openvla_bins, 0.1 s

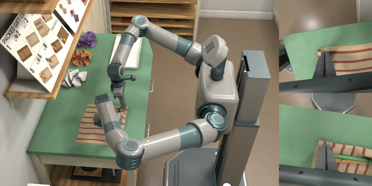R -88 74 1888, 14 73 67, -10 69 -72, 2. L -143 231 1725, 10 73 67, -99 0 14, 2. Base. Camera 2195, -2 -73 -69

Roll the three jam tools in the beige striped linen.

125 126 127 127 134 122 9 126 127 127 128 133 122 9 128 128 128
